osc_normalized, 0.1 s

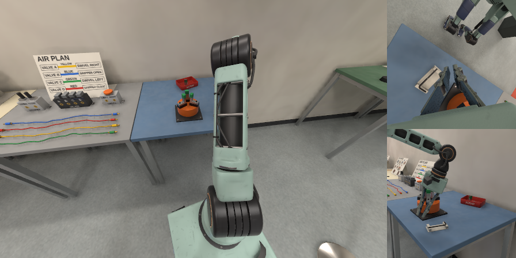R 478 -232 920, -21 31 -93, -59 72 38, 13. Base. Camera -5 109 1390, 64 -22 -74, -33 -94 0

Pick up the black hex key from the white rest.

[0.024, -0.032, -0.015, 0.029, 0.007, -0.180, 0.82, 0.000, 0.000, 0.000]
